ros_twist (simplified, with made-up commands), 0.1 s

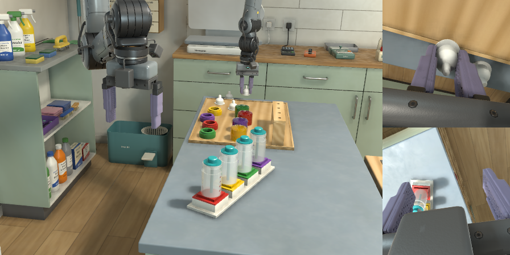R 369 -436 281, 0 0 -100, -94 -35 0, 94. L 5 612 57, 0 0 -100, -80 -59 0, 27. Base. Camera 1040 -1088 605, -58 74 -35, 78 62 2

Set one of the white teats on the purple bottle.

right_twist: {linear: {x: 0.000, y: 0.000, z: 0.000}, angular: {x: 0.00, y: 0.00, z: 0.00}}
right_gripper: {position: 0.094}
left_twist: {linear: {x: 0.135, y: -0.201, z: 0.046}, angular: {x: 0.00, y: 0.00, z: 0.00}}
left_gripper: {position: 0.025}
cmd_vel: {linear: {x: 0.000, y: 0.000}, angular: {z: 0.00}}
